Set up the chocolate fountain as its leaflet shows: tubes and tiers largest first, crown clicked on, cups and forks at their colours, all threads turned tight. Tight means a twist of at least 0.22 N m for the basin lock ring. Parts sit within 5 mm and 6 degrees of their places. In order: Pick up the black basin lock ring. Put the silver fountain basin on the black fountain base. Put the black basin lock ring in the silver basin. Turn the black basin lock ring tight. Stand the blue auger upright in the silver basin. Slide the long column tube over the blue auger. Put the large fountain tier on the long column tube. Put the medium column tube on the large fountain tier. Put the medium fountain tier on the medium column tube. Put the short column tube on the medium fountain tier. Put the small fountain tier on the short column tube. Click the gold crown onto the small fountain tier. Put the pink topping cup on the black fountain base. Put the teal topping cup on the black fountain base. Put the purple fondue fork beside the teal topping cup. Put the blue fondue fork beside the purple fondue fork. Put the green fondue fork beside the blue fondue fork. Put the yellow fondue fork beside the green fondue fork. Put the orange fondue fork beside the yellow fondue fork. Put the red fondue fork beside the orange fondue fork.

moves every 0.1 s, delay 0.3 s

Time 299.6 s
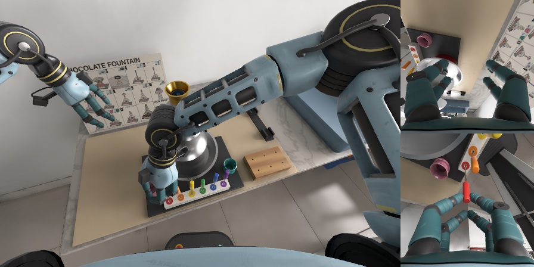C554 R471612281477593472573497431007t518487630i519511631m481506630r481495630e553529303 L425590336523597512454500589065t518540631i519459631m481460631r481540631e378553263 E497554

R501500498
R501502498
hold
R501503499
R501503499
R501503499
R501504499
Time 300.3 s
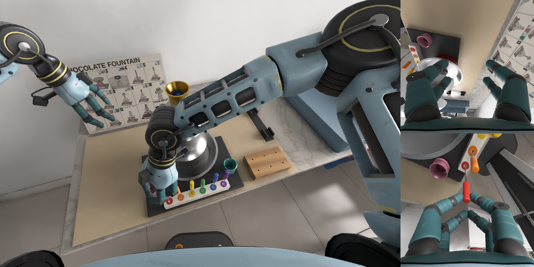C554 R471612281477593472573497431007t518487630i519511631m481506630r481495630e553529303 L425590336523597512454500589065t518540631i519459631m481460631r481540631e378553263 E497554

R501505499
R501506499
R501507499
R501507499
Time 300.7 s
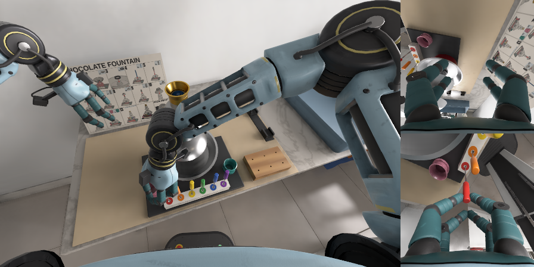C554 R471614281477593472573497431007t518487630i519511631m481506630r481495630e552530303 L425590336523597512454500589065t518540631i519459631m481460631r481540631e378553263 E497554

R501507499
R501507499
R501507499
R501507499
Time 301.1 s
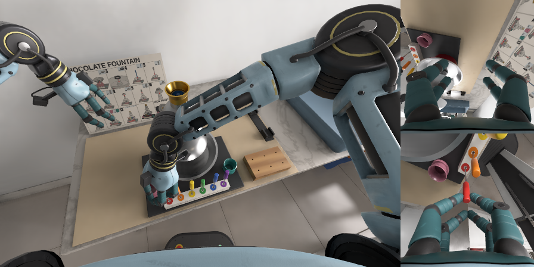C554 R471616281477593472573497431007t518487630i519511631m481506630r481495630e551531303 L425590336523597512454500589065t518540631i519459631m481460631r481540631e378553263 E497554

R501507499
R501507499
R502507499
R502506499
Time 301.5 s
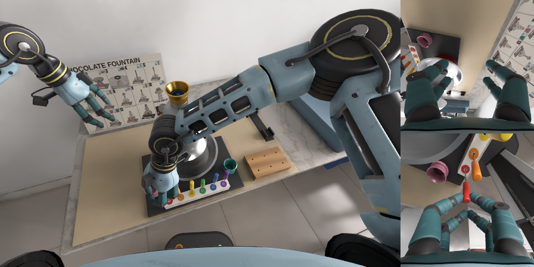C554 R470618281477593472573497431007t518487630i519511631m481506630r481495630e551532303 L425590336523597512454500589065t518540631i519459631m481460631r481540631e378553263 E497554

R501504499
R501502499
R501499499
hold
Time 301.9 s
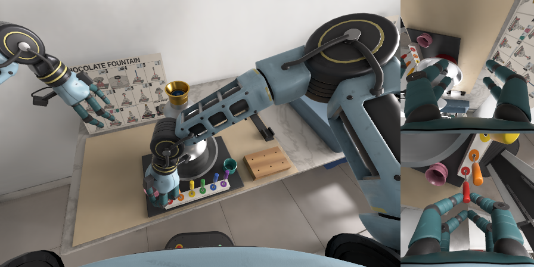C554 R471621281477593472573497431007t518487630i519510631m481506630r481495630e550533304 L425590336523597512454500589065t518540631i519459631m481460631r481540631e379553263 E497554

hold
hold
hold
hold
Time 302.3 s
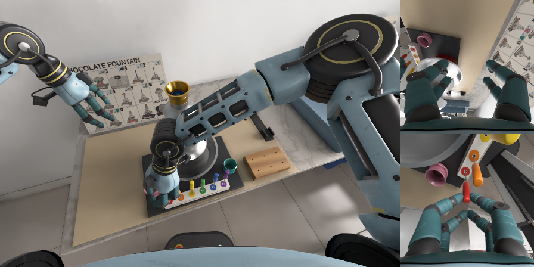C554 R471621281477593472573497431007t518487630i519510631m481506630r481495630e550533304 L425590336523597512454500589065t518540631i519459631m481460631r481540631e379553263 E497554

Rt500509497i500485494m500487494r500512494
R501499499t500503499i500495498m500496498r500504498
Rt500499500i500501500m500501500r500499500
R501497499t500497500i500503500m500503500r500497500
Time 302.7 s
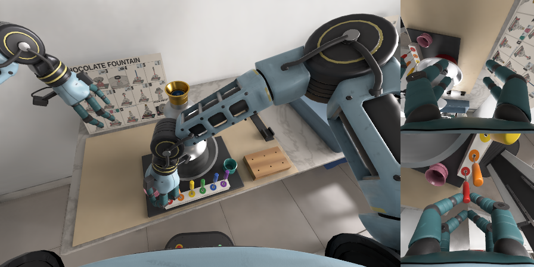C554 R471621281477593472573497431007t518487630i519511631m481506630r481495630e550533304 L425590336523597512454500589065t518540631i519459631m481460631r481540631e378553263 E497554

R501489499t500495500i500505500m500505500r500495500
R502479499t500489500i500511499m500513500r500486500
R503467500500502500500t500493501i500509500
R507460502500506500500t500497501i500506500m500510501r500490501
R518461505501511500500t500501500i500502500
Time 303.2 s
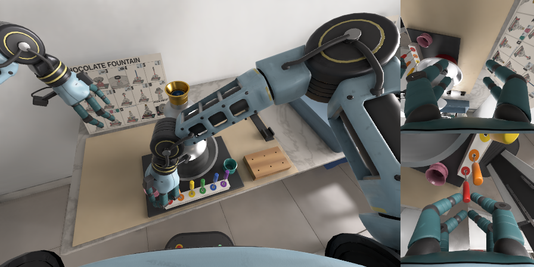C554 R471619281477593472573497431016t518483631i519515631m481510630r481491630e551531303 L425590336523597512454500589065t518540631i519459631m481460631r481540631e379553263 E497554

R531468509501516499500r500497500
R546480514501518499500m500501500
R557490518501518499500r500499500
R564498520501518498500
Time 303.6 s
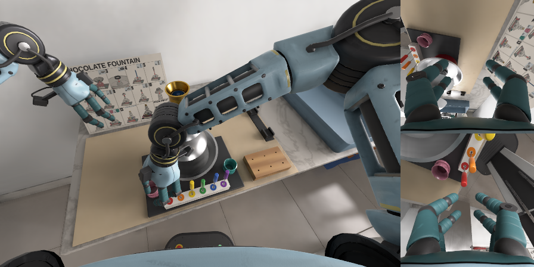C554 R474607282475593475567498426028t518478631i519522631m481521631r481479631e560523301 L425590336523597512454500589065t518540631i519459631m481460631r481540631e379553263 E497554

R567502520501519498500
R567504521501519498500
R567504522500520498500e560501468
R565504524500520497500e559511467
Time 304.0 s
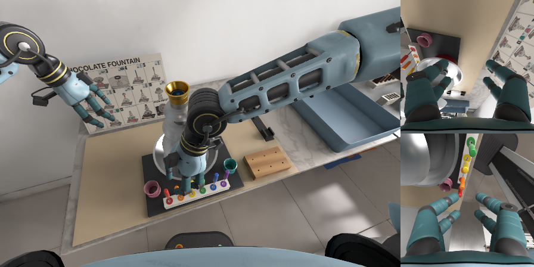C554 R492603288471594482550499413028t518478631i519522631m481522631r481478631e580519295 L425590336523597512454500589065t518540631i519459631m481460631r481540631e378553263 E497554

R563504528500520497500e559526467
R562504532501520497500e556540467
R560505536501520497500e550546467
R559506539501521497500e538540469
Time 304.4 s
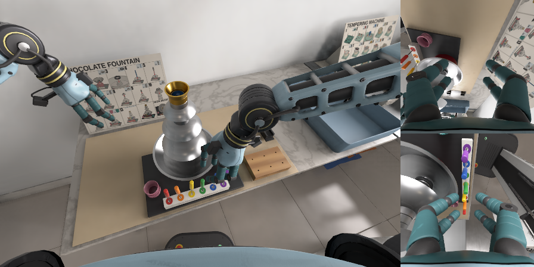C554 R513604296468594489529499404028t518478631i519522631m481522631r481478631e601523284 L425590336523597512454500589065t518540631i519459631m481460631r481540631e378553263 E497554

R557506542501521496500e526529474
R554505545500520496500e517521481
R551505548500520496500e511516488
R549505550500520497500
